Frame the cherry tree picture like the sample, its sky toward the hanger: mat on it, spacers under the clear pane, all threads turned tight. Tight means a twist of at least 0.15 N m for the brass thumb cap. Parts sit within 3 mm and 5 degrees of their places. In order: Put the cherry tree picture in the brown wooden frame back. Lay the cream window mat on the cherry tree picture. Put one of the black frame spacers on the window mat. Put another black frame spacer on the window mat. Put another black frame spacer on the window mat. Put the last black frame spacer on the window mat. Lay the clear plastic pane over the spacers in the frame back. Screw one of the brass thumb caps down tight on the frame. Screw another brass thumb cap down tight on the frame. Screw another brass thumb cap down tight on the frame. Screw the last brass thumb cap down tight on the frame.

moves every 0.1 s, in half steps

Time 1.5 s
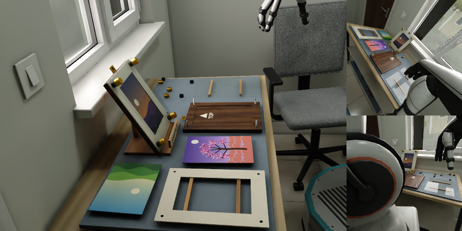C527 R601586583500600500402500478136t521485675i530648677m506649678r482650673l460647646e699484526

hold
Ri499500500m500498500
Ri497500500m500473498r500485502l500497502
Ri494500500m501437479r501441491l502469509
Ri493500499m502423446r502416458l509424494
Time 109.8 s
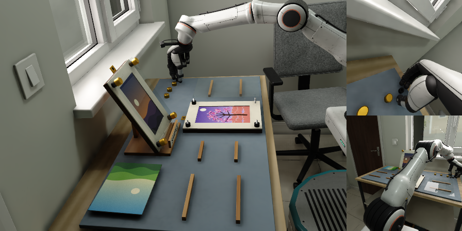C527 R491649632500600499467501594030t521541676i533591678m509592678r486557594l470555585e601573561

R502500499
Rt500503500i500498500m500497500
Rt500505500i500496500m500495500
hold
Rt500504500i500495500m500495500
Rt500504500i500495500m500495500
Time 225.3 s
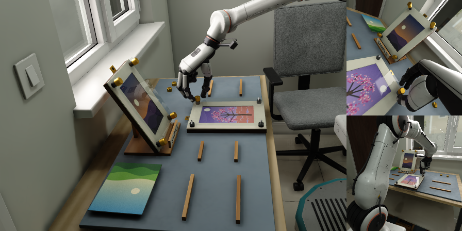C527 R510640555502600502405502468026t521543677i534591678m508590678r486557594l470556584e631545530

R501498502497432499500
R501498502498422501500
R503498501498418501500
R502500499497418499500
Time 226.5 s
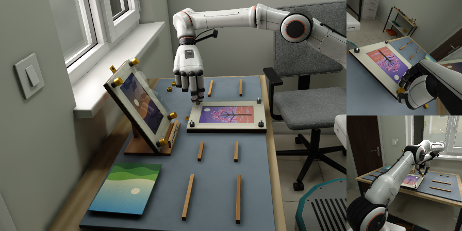C527 R509640556499600502499502400017t521547677i534586678m508584678r486557594l470556584e599578545

Ri500495500m500495500
Ri500501500m500498500
Rt501508498i500499499m500499499r500500499
Rt501514497i499497499m500498498r500500496l500500496
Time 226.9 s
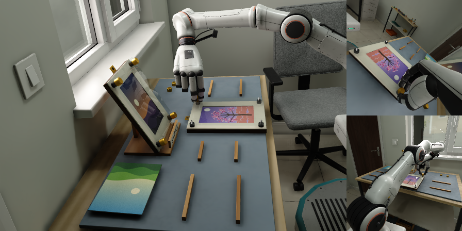C527 R509640555500600502498502400015t521547677i534584678m508582678r486557593l470556584e599578545

Rt501514497i499495499m500497498l501500496
R504498499500506500500t501510498i499496499r500500496
R504498499500530500500t501510497i499495498r500500496l501501496
R502498499500552500500t502512497m500495498r500500496
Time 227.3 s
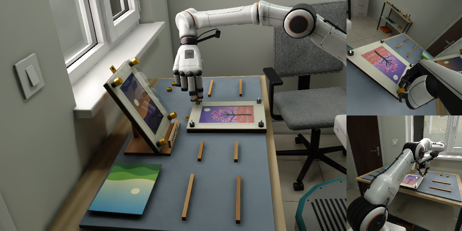C527 R509640556501600502484502401014t520548677i534584678m509583678r486557587l470557579e602574545

R502498499501566502500t503513496i499495498r500501496l500501497
R504498499501576502500r499501496l500501497
R504498499499580503500r499501496l500501497
R503498497499582504500r499501496l500501497
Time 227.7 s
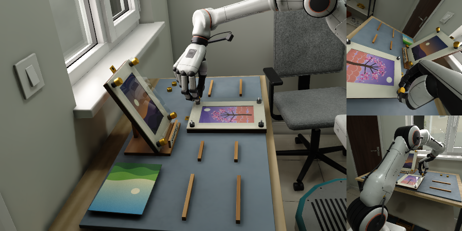C527 R510640556503600501434503425013t520549676i534584677m509582678r486558583l469558575e615557540

R503498497501584504500
R503496497501580504500r500502498l500501498
R503496497501570504500
R503496497503564503500
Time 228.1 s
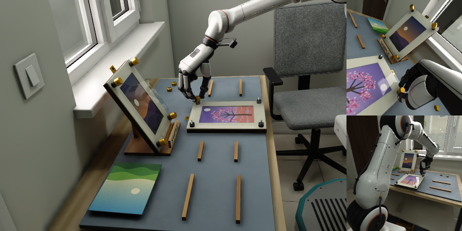C527 R510640556503600499404503473013t520549676i534584678m509582678r486560580l469559573e629546531

R501496496503558503500r499502499
R501498496503552501500
R501498497501548502500
R501498497503546501500
